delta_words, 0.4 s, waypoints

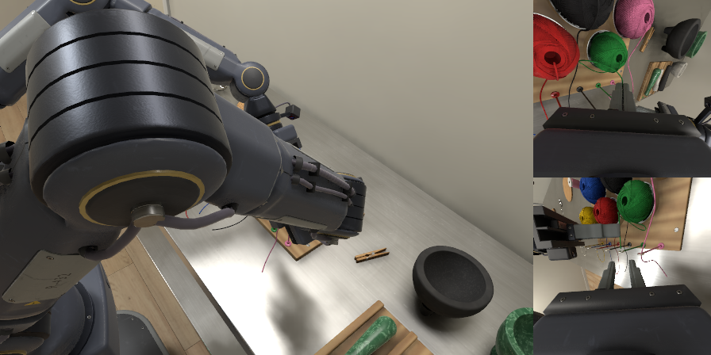R 28 495 450, -31 72 63, 44 69 -57, 24. L 60 508 509, 38 74 -56, 53 -67 -52, 1. Camera 609, 2 68 73, 100 -3 0

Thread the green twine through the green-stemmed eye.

R left 7 down 15 away 13 tipaway 0 L left 10 down 1 near 7 tipaway 0 open 3
